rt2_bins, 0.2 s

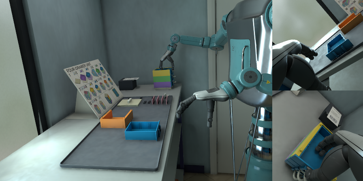R 375 -600 935, -22 7 -97, 92 -31 -24, 52, tips 16 18 124, 21 87 125, 4 82 125. L 388 243 883, 42 0 -91, -91 0 -42, 96, tips 15 12 123, 21 -106 124, 4 -106 125. Base. Camera 549 985 1184, 4 -97 -23, -100 -2 -9

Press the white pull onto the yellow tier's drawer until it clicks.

0 130 136 142 127 127 129 133 127 123 128 128 121 128 128 121 128 128 128 128 128 128 128 0 128 128 128 128 128 128 128 128 128 128 128 128
